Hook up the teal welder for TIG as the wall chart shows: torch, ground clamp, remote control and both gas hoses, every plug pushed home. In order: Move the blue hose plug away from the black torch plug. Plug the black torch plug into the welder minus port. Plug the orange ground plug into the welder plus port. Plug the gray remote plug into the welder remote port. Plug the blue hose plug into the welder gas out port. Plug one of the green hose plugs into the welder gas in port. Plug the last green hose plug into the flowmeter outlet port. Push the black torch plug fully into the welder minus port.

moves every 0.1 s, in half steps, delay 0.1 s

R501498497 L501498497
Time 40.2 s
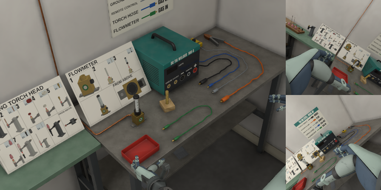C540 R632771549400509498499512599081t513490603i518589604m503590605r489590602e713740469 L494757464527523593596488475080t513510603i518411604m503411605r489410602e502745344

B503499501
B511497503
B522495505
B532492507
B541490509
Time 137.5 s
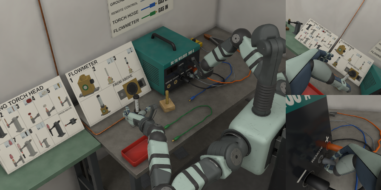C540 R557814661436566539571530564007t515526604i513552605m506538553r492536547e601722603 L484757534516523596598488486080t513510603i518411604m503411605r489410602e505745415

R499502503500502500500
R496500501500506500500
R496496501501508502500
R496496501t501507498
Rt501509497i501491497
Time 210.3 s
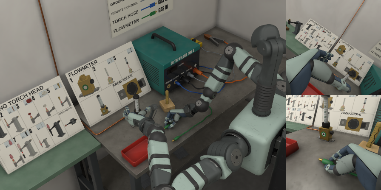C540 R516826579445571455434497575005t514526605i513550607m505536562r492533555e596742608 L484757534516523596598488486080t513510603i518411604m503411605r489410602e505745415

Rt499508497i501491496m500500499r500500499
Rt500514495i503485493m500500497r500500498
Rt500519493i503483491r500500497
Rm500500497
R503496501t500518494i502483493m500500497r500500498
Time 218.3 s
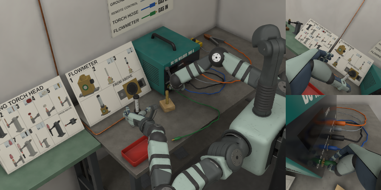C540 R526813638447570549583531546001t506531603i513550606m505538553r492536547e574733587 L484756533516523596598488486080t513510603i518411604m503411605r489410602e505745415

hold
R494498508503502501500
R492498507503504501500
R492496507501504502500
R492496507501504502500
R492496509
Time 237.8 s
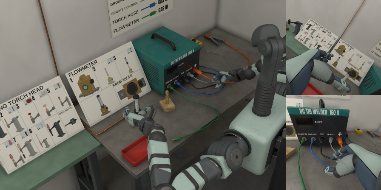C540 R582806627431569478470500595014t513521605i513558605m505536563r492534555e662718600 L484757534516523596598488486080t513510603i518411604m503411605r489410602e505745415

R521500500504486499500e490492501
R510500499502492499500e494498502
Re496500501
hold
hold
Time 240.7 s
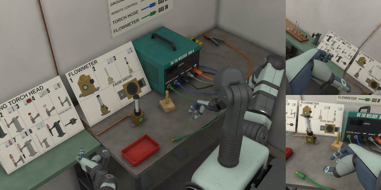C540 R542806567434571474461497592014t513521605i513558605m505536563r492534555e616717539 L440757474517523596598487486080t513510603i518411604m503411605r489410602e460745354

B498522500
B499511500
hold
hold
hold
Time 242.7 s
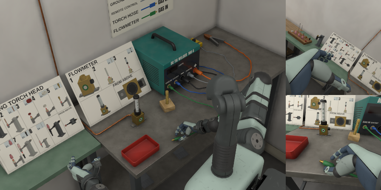C540 R527826555433570475463497593014t513521605i513558605m505536563r492534555e610740545 L436756468517523596598488486080t513510603i518411604m503411605r489410602e457745349

R502508499
hold
R501502497t497500500
hold
Rt497502500
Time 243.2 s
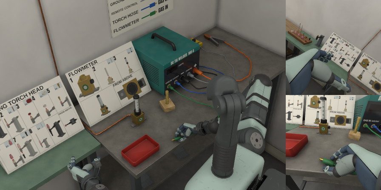C540 R527827555433570475463497593014t515521605i513558605m505536563r492534555e610741545 L436757468517523596598488486080t513510603i518411604m503411605r489410602e457745349

R503500501t497505500i500496500
R503500503t498505500
R503500503t498506499i500496500
Rt497506499i500496500
Ri500496500
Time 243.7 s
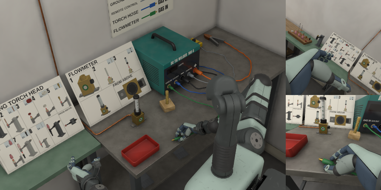C540 R527827555433570475463497593008t515525605i513554605m505536562r492534555e610741545 L436757468517523596598488486080t513510603i518411604m503411605r489410602e457745349

Rt498504500i500496500
Rt498502500i500495500
Rt499505498i501495498m500500499
Rt499511496i502489496m500500497r500500498
Rt500517493i503485493
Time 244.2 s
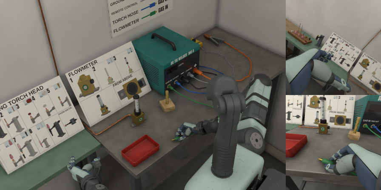C540 R527827556433570475463497593004t515527605i513551605m505536562r492534555e610741545 L436757468517523596598488486080t513510603i518411604m503411605r489410602e457745349

Ri503486495m500500497r500500497
R502494499t500514495i502488496m500500497
R502476499t499508498i500493498r500500498
R498458501500504500500t500506499i500493498m500500497r500500498
R487460504496514499500r500500498
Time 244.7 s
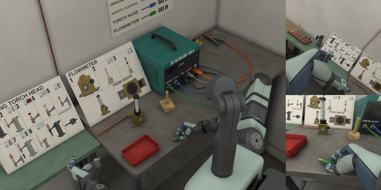C540 R528824556433570476463497593003t514528604i513551605m505537557r492534551e609736544 L436757468517524596598488486080t513510603i518411604m503411605r489410602e457745349

R473474508494522500500i501493498m500500497r500500498
R466486511492528501500t501507498r500501498
R462492512489532499500e455494510
R460494513489534499500
R460494513492534501500t501508498m500501499r500501499
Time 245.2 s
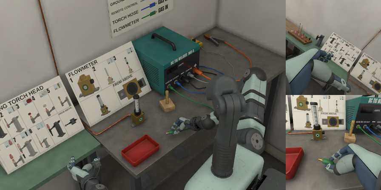C540 R520819559430570485484504599003t514528604i513551605m505537554r492534549e602732545 L436757468516523596598488486080t513510603i518411604m503411605r489410602e457745349

R459494511492534501500t501507498
R459494511490534501500t502508498
R460494513490534501500t502509497i501491497r500501499
R462494512490534501500t501511496i501489496
R466496511490536501500t501513495i502487495
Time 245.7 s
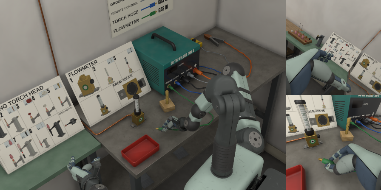C540 R508817564428569504518514597003t514529604i513551605m505538553r492536547e574725545 L436757468516523596598488486080t513510603i518411604m503411605r489410602e457745349

R471500509490536501500t501514495i502486495
R475502506490536503500t502516494i503485494m500500499
R478502505492536502500t501513495i502487495
R482504502493534504500t502511496i502489496
R484506501493534504500t501509497i501490497
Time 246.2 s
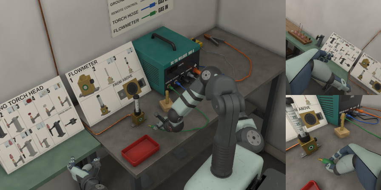C540 R500818567430569521548523585003t514529604i513551605m505538553r492536547e554727540 L436757468516523596598488486080t513510603i518411604m503411605r489410602e457745349

R484506501493534504500t501506498i501494498
R484506501494534506500
R485506500495532506500m500500501
R486504502495526504500i501493498
R485502511496516501500
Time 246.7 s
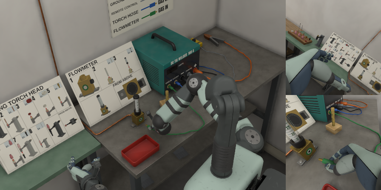C540 R495819568436567538570530564004t514529604i513552605m505538553r492536547e543732535 L436757468517523596598488486080t513510603i518411604m503411605r489410602e457745349

R485500519498508501500
R492500513
hold
R502498499
hold
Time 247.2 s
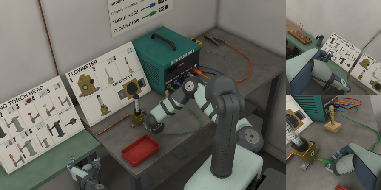C540 R492820571438567541574531560004t514529604i513552605m505538553r492536547e541733535 L436757468517523596598488486080t513510603i518411604m503411605r489410602e457745349

hold
hold
hold
R504500501
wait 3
R495496512500502500500
R491496524500506500500
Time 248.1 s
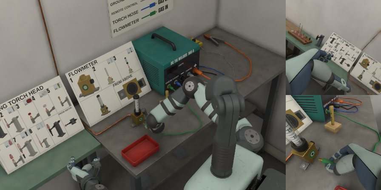C540 R492820572439567541574531560004t514529604i513552605m505538553r492536547e541733535 L436757468517523596598488486080t513510603i518411604m503411605r489410602e457745349

R489496525500506500500
R490496522500504500500
R496498514
R501500508500502500500
R500502506
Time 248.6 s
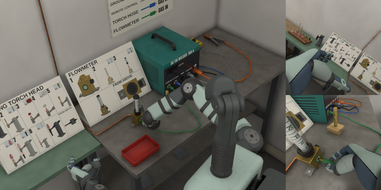C540 R489819577440568543576531557004t514529604i513552605m505538553r492536547e539735534 L436757468517523596598488486080t513510603i518411604m503411605r489410602e457745349

hold
R499500503
R499498503500502500500
hold
hold
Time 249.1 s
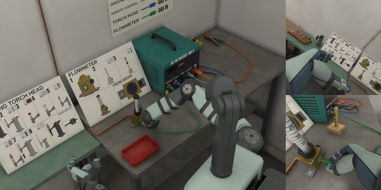C540 R489820578441568544577531556004t514529604i513552605m505538553r492536547e539735534 L436757468517523596598488486080t513510603i518411604m503411605r489410602e457745349

R501498502
hold
Rt503508498i502490497r500500501
R501498502t503513496i502486495
R497498505500502500500t504516494i503483493
R495500506500504500500t503518493i503481492r500500499
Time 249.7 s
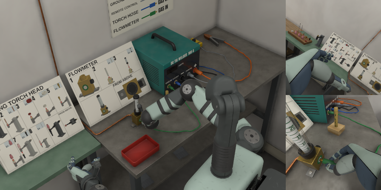C540 R488819578441568544577531556003t514529604i513551605m505538553r492536548e538736534 L436757468517523596598488486080t513510603i518411604m503411605r489410602e457745349

R495500506500504500500t504520492i504479491
R494498508501506502500t504521491i504478490
R494498508501510502500m500500499
R495500506498510501500t501521491
R494500506500508500500
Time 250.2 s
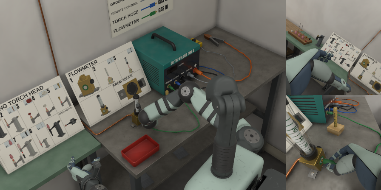C540 R487819579444568547581531551002t514530604i514551605m505538553r492536547e536737532 L436757468517523596598488486080t513510603i518411604m503411605r489410602e457745349

R497500509501508502500
R497498509501508502500
R496498508501506502500
R494498506501504502500
hold
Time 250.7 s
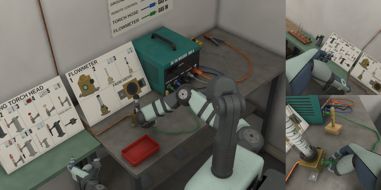C540 R487819580447568551584531546001t509531603i515551605m505538552r492536547e534739531 L436757467517523596598488486080t513510603i518411604m503411605r489410602e457745349

hold
hold
R499500504500492500500
R503500501500486500500
R503498501501490502500
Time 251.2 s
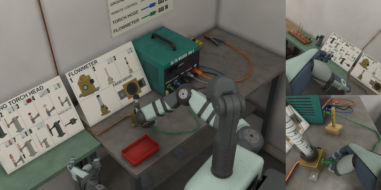C540 R487819580446569549582531548001t509531603i515551605m505538552r492536547e534739531 L436757468517523596598488486080t513510603i518411604m503411605r489410602e457745349

hold
R501498502
hold
hold
Rt505513495i501483493m500500503r500499502
Rt503501499i499496498m500499505r500499504
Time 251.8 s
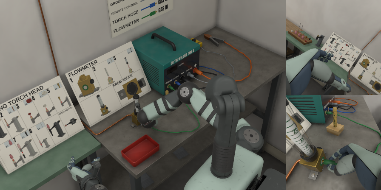C540 R487819580444568548581531550001t510531603i515551605m505538552r492536547e536737532 L436757468517523596598488486080t513510603i518411604m503411605r489410602e457745349

Rt503492501i498505500m500498507r500498507
Rt503491501i499507500m500499507r500498507
Rt503491502i499507501r500499504
Rt501496501i500503501m500501503r500500502
hold
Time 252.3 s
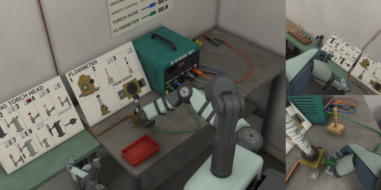C540 R487819581444568548581531550014t513520605i512558605m506536561r492534555e536737532 L436757468517523596598487486080t513510603i518411604m503411605r489410602e457745349

Ri500499500
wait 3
R504500499
R510500493500494500500
R519500488502490499500
R522502485503490501500
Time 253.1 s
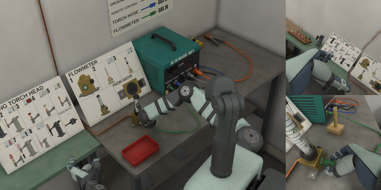C540 R489819579443568546579530554015t513520605i512558606m506537562r492534555e538736533 L436757468517523596598488486080t513510603i518411604m503411605r489410602e457745349

R519504486501490502500
R512504492
R506502498500498500500
R502502499
hold
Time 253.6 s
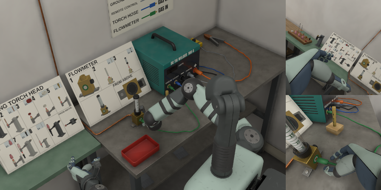C540 R491820577440567543576531557015t513520605i512558606m506537562r492534555e540735535 L436757468517523596598488486080t513510603i518411604m503411605r489410602e457745349

hold
R504498499
Rt499503500i500497500
R504498501500498500500t500506500i501494500
R506500500500496500500t500506500i501494500
Rt500506500i500494500
Rt500506500i500494500
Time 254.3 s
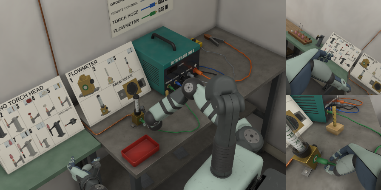C540 R491821577439567542575531559008t513525605i513553606m506537562r492534555e541734535 L436757468517523596598488486080t513510603i518411604m503411605r489410602e457745349

Rt500506500i501494500
Rt500506500i501493500
Rt500501499i501493499
R503498501i501493498
Ri501493498
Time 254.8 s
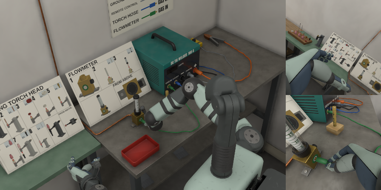C540 R491820576439567542575531559000t513529605i514545606m506537562r492534555e541734535 L436757468517523596598488486080t513510603i518411604m503411605r489410602e457745349

Rt500507499i500496499
Rt500511497i501492497m500500498r500500498
Rt501512497m500500497
Ri502491497r500500497
Rt501512496i502490496m500500497
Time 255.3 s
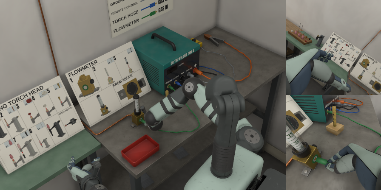C540 R491820577439568542575531559000t513530605i514544606m506537560r492534553e541734535 L436757468517523596598488486080t513510603i518411604m503411605r489410602e457745349

R499498503t501513496i502489496r500500498
R497496503t501514495i502488495m500500497r500500498
Rt501515495i502486495r500500498
Rm500500497r500500498
R497498503t499510497i499491497r500501498
Rt499511497m500501500r500501499
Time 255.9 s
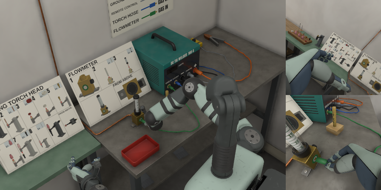C540 R492820576440568542575531559000t514530605i516543606m506537555r492534550e541734535 L436756468517523596598488486080t513510603i518411604m503411605r489410602e457745349

Rm500500501r500501501
R496500501t501512496i502490496m500500502
R494500502501502502500t501513496i502489496m500500501
R493500504t501514495i502488495
R494500506500502500500t501515495i502486495m500500499r500500499
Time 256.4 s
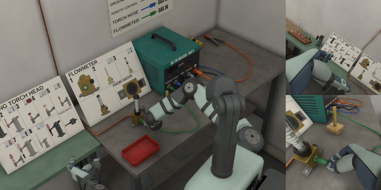C540 R491820576440567542575531558000t513530605i514544606m506537557r492535550e540735535 L436757468517523596598488486080t513510603i518411604m503411605r489410602e457745349

R492498507500504500500t501514495i502487495
R490496507501504502500t501510497i502491497
R490498509501504502500m500500501r500500501
hold
R493500511501502502500
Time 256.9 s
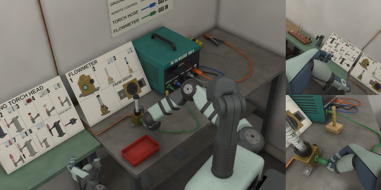C540 R490820576441568544577531556000t512531605i514545606m506537556r492535550e539735534 L436756467517523596598488486080t513510603i518411604m503411605r489410602e457745349

R492498513t502512497i502488496
R492496513503502501500t502513496i502487495
Rt503514495i502485494m500500499r500500499
hold
R491498511t503515495i503482493m500500498
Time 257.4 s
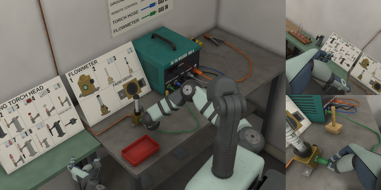C540 R490820577442568545578530555000t511532605i514546606m506537556r492535550e538736534 L436756467517523596598488486080t513510603i518411604m503411605r489410602e457745349

R491496511501500504500t503516494i503481492r500500499
Rt504517494i504480492r500501498
Rt504518493i504479491m500500499
hold
hold
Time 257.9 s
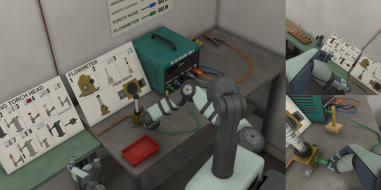C540 R490820577442568544578531555000t511532605i514545606m506537554r492536548e538736534 L436756467517523596598488486080t513510603i518411604m503411605r489410602e457745349

R489494512m500501499r500500499
R490494514
R488494514503502503500
Rm500500499
Rt504517494i504481492
R490496509501500502500t503516494i503482492
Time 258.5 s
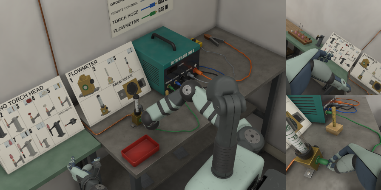C540 R490820578442568545578531554000t511532605i514545606m506538553r492536547e538736534 L436757467517523596598488486080t513510603i518411604m503411605r489410602e457745349

Rt503510497i502488496m500500501r500500501
Rm500499502r500499502
Rt503511497i502485495
Rt504512496i503484494m500500502
Rt504513495i503483493m500500501
R490498509t504514495i503482493
Rt504515494i503480492m500500499
hold
R489498512t504517493i503478491r500501499
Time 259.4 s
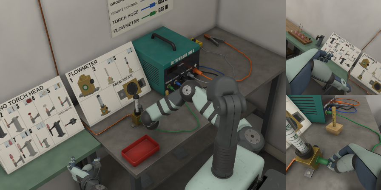C540 R490820578442568545579530554000t510533604i513546606m506537555r492535549e538736533 L436756467517523596598488486080t513510603i518411604m503411605r489410602e457745349

Rt504518493m500500499
R489498512501502504500
Rm500501499r500500499
hold
hold
R494498506503496501500
